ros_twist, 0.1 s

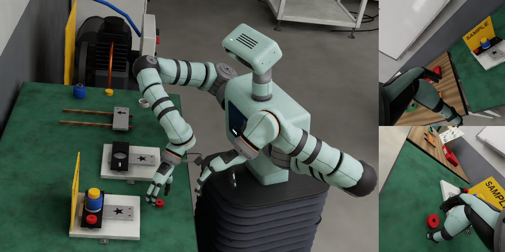R 444 100 33, 0 0 -100, 86 51 0, 56, tips 13 6 105, 18 73 105, 3 75 105. L 438 400 291, 0 0 -100, -100 0 0, 81, tips 13 10 103, 18 -89 104, 3 -90 105. Base. Camera 1063 1372 1121, -41 -76 -50, -91 40 13

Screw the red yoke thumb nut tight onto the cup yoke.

right_twist: {linear: {x: -0.005, y: 0.000, z: -0.060}, angular: {x: 0.00, y: 0.00, z: 0.00}}
right_gripper: {position: 0.047}
right_thumb: {thumb_x: 0.000, thumb_y: 0.000, thumb_z: 0.000}
right_index: {index_x: -0.001, index_y: -0.016, index_z: 0.000}
right_middle: {middle_x: 0.000, middle_y: 0.000, middle_z: 0.000}
left_twist: {linear: {x: 0.000, y: 0.000, z: 0.000}, angular: {x: 0.00, y: 0.00, z: 0.00}}
left_gripper: {position: 0.081}
left_thumb: {thumb_x: 0.000, thumb_y: 0.000, thumb_z: 0.000}
left_index: {index_x: 0.000, index_y: 0.000, index_z: 0.000}
left_middle: {middle_x: 0.000, middle_y: 0.000, middle_z: 0.000}
cmd_vel: {linear: {x: 0.000, y: 0.000}, angular: {z: 0.00}}
